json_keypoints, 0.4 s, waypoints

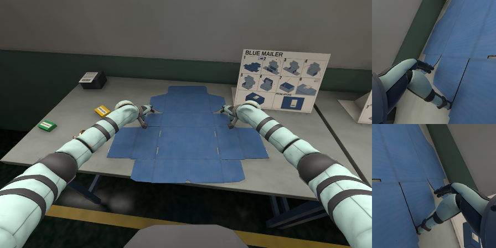R 659 -218 866, 21 -12 -97, 89 42 14, 81, tips 11 -10 103, 18 89 104, 3 90 105. L 660 202 867, 22 11 -97, -90 42 -16, 81, tips 11 9 103, 18 -89 104, 3 -90 105. Base. Head 0 45. Camera 105 0 1444, 66 0 -75, 0 -100 0
{"right": {"points": [633.3, -204.0, 982.3, 614.0, -239.7, 858.7, 703.9, -197.0, 873.2], "thumb": [11.3, -9.6, 103.4], "index": [17.8, 89.0, 104.3], "middle": [3.4, 89.7, 105.3]}, "left": {"points": [633.6, 189.4, 983.6, 615.0, 223.3, 859.3, 705.1, 181.3, 875.2], "thumb": [11.5, 8.6, 103.2], "index": [17.8, -89.1, 104.2], "middle": [3.5, -89.6, 105.2]}, "base": [0.0, 0.0, 0.000], "head": [0.000, 0.786]}

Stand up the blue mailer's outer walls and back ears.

{"right": {"points": [585.1, -201.3, 981.2, 566.0, -236.3, 857.3, 655.9, -193.8, 872.3], "thumb": [15.0, -10.3, 103.6]}, "left": {"points": [585.6, 193.8, 982.1, 567.2, 227.1, 857.7, 657.2, 185.3, 873.8], "thumb": [14.0, 9.8, 102.9]}, "base": [-0.1, 0.0, 0.000]}
